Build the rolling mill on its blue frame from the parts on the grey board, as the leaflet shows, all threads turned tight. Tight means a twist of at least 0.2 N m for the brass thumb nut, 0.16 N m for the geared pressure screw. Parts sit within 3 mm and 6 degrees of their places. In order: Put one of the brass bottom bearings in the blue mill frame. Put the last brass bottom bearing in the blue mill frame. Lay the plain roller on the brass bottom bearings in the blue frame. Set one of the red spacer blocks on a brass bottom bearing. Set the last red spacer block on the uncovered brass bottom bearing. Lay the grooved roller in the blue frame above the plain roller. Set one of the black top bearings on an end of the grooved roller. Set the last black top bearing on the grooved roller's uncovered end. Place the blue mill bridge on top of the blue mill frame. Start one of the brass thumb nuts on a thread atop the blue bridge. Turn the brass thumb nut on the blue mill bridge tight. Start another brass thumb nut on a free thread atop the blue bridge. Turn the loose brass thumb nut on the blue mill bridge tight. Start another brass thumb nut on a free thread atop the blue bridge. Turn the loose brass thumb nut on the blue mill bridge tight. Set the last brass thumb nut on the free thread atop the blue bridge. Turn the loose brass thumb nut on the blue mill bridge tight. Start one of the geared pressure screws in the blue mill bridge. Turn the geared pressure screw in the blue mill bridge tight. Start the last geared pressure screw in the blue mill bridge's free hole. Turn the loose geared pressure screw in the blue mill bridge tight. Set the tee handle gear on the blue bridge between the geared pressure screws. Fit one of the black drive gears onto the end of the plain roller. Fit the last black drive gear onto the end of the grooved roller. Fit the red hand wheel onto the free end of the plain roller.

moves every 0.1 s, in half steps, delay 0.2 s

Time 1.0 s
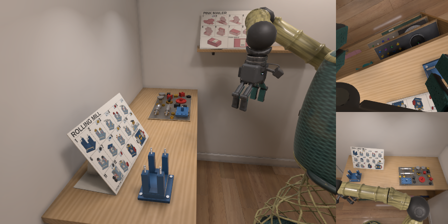C526 R572573411500600500424500435112e619506521

hold
B500500503
B500500510
B500500520
R499500497 B500500530
B500500539
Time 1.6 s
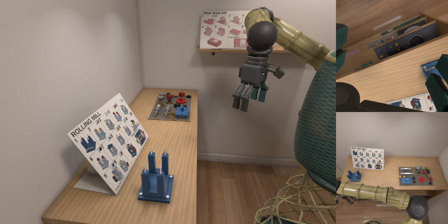C526 R572573406500600500427500432112e615506519

B500500548
R501500498 B500500556
B500500563
B500500568
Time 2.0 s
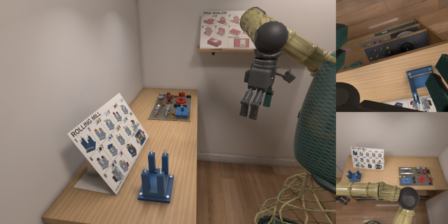C526 R573573391500600500436500423112e600506509

B500500573
B500500576
R501500498 B500500578
B500500579
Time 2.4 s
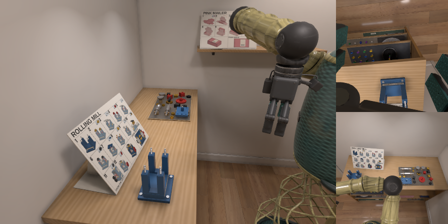C526 R579573368500600500455500411112e580506488

B500500578
B500500576
B500500574
B500500569
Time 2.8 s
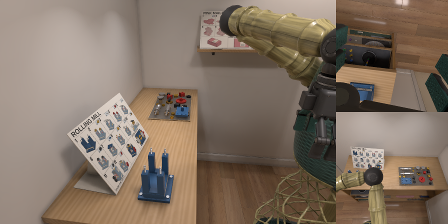C526 R592573344500600500477500403112e564506461

R500500500 B500500563
B500500557
B500500550
B500500541
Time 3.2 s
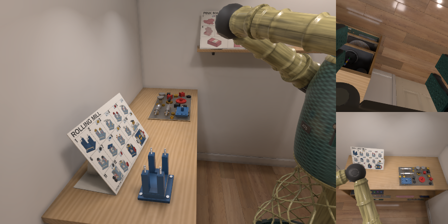C526 R606573328500600500497500400112e556506437

R499500502 B500500532
B500500522
B500500512
R499498502 B502500504
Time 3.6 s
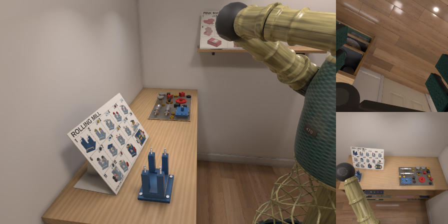C526 R615573321500600500507500400112e553506424

B511500500
B523500499
B535500499
B545500499
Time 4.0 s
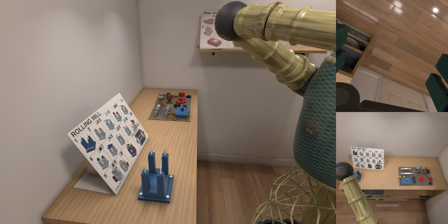C526 R611573320500600500508500400112e548505423

B553500500
B558500500
B562500500
B563500500
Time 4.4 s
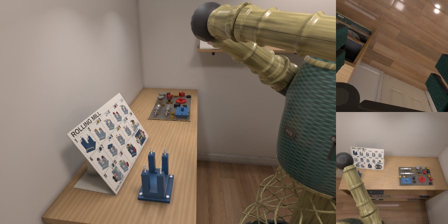C526 R588573319500600500508500400112e526506422

B560500500
B554500499
B546500499
B537500500
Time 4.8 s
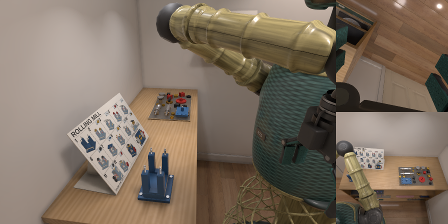C526 R561573317500600500507500400112e500506420

B525500500
B512500500
B503500496
B500500486
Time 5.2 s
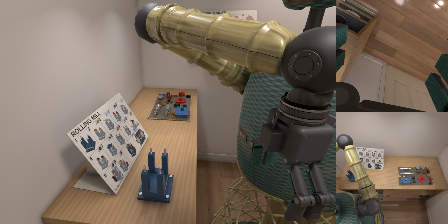C526 R549573316501600500507500400112e488506419

B500500473
R495502502 B500500461
R496500503 B499500451
B499500442
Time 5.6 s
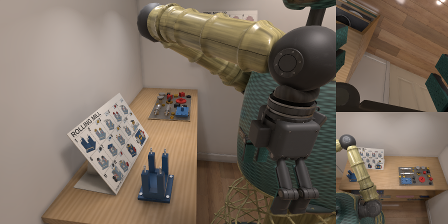C526 R543573321500600500500500400112e489506429

B500500435
R499500502 B500500429
B500500425
B500500425
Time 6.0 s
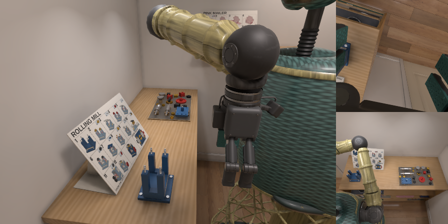C526 R528573337500600500480500402112e497506453

B500500426
B500500430
B500500436
B500500444
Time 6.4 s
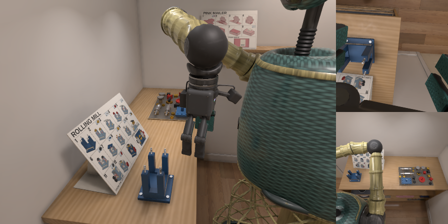C526 R516573359500600500459500409112e511506479

R501500498 B500500453
B500500464
B500500476
R499500497 B500500488
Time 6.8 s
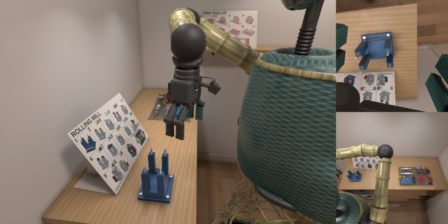C526 R510573375500600500445500416112e523506494

R500500496
hold
hold
hold
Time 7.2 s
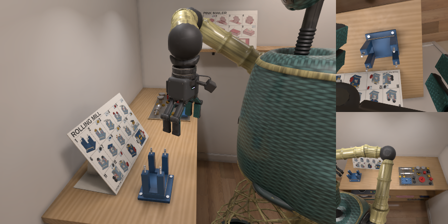C526 R510573376500600500444500417112e525506495

R500502513500500500460
R497506530500502500460
R494510559500508500460
R493514585500516500460
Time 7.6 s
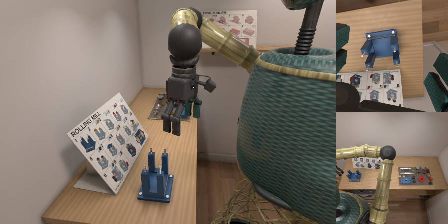C526 R510574379500600500444500417089e526506498

R492518607500526500479
R490522619500538500500
R489522625500544500500
R491522626500544500500
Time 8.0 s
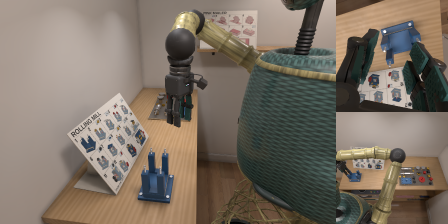C526 R507579404500600500426500433047e535508518

R491522626501542498500
R489522625501542498500
R488524625502544501500
R488524623502544501500
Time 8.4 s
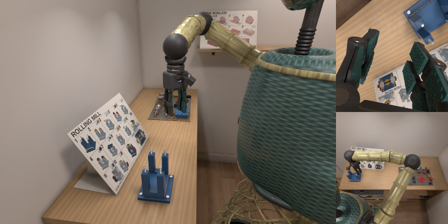C526 R505583429500600499410500457047e550510541

R490522624503544499500
R489522625503542499500
R488524625500542500500e577526565
R488524625500544500500e576530560
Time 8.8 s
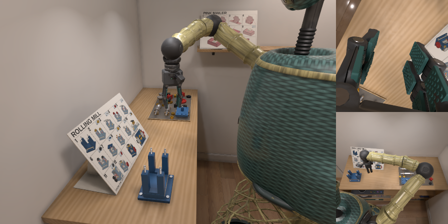C526 R503589460500600499400500493047e568514557

R489524625502544501500e575526551
R490524624502542501500
R488522623503542499500
R488522625503544499500
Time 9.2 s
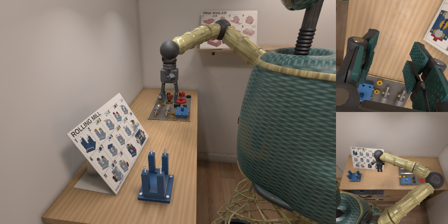C526 R501594484500600499403500522047e585520570

R488524625502544501500
R488524625502542501500
R488524625502542501500e550530526
R488524625502544501500
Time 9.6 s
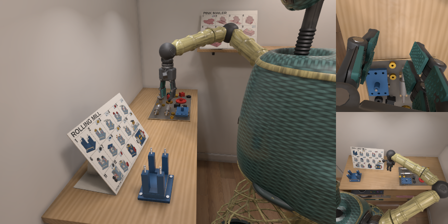C526 R498600512500600499415501553047e599525577

R488524625502544501500
R488524625503544499500
R487524622503542499500
R486526624502542501500
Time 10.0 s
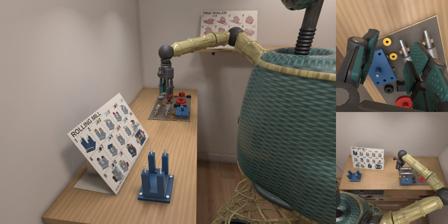C526 R496606543500600499441501581047e608531581

R488526625502544501500e515524509
R488526625502544501500e507524508
R488524625502544501500e502520505
R486524624502542501500e494518504
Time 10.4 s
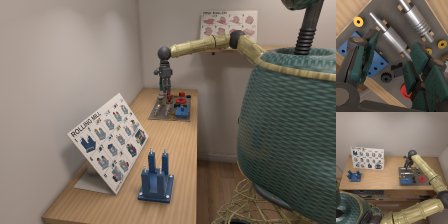C526 R493612571500600499471501596047e612536583

R486524624502542501500e486518502
R486526624502544501500e479520501
R486526624503544499500e471522500
R486524624504542500500
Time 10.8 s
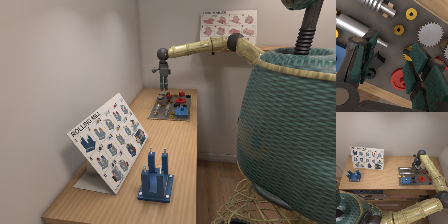C526 R491619599500600498504502600047e610541584

R485526621504542502500
R485526621502542501500
R484524623502538501500
R484524618504530502500
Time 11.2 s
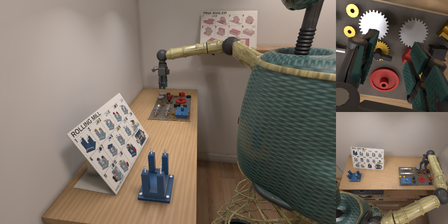C526 R489624623500600498532501595047e601546583

R487522602504518502500
R488520581
R490520549504502500500
R491520520
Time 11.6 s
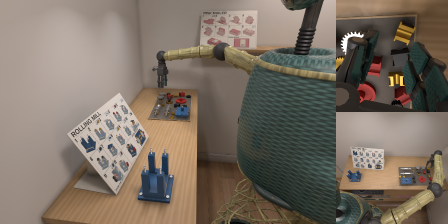C526 R487630647500600498546501589047e586555580

R492510503
R496500498
hold
hold
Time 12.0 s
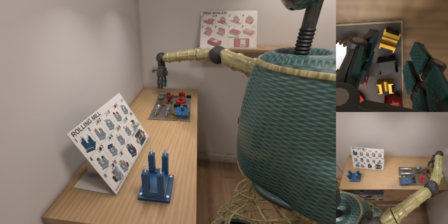C526 R486633649500600500546500589047e583558578

hold
hold
R499496497
hold
hold
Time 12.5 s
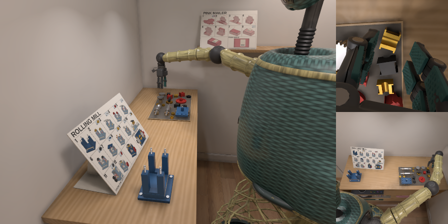C526 R486633649500600500546500589047e583558579

hold
R503508495500502500496
R503518493500506500500
R503536493
R503550495500504500500
